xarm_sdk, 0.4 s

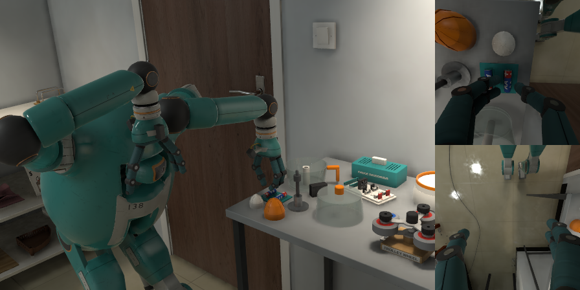R 353 -117 209, 0 0 -100, 0 100 0, 126, tips 0 -75 146, 12 74 147, -12 74 147. L 361 284 46, 0 0 -100, -100 5 0, 22, tips 0 20 145, 12 -19 147, -12 -19 147. Base. Camera 1214 -751 643, -68 66 -33, 72 69 -8
right.set_servo_cartesian([353.1, -117.2, 209.1, -180.0, 0.0, 180.0])
right.set_gripper_position(850)
right.move_thumb(0.0, -74.9, 145.6)
right.move_index(11.5, 73.7, 146.7)
right.move_middle(-11.5, 73.7, 146.7)
left.set_servo_cartesian([360.6, 284.2, 46.4, 180.0, 0.0, -93.0])
left.set_gripper_position(149)
left.move_thumb(0.0, 20.1, 145.5)
left.move_index(11.5, -19.2, 146.6)
left.move_middle(-11.5, -19.0, 147.1)
base.move(0.0, 0.0, 0.0)

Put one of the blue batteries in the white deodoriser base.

right.set_servo_cartesian([353.0, -117.2, 209.2, -180.0, 0.0, 180.0])
left.set_servo_cartesian([360.2, 287.5, 20.1, 180.1, 0.1, -93.0])
left.move_thumb(0.0, 20.2, 145.4)
left.move_index(11.5, -19.3, 146.6)
left.move_middle(-11.5, -18.9, 147.1)
base.move(0.1, 0.0, 0.0)
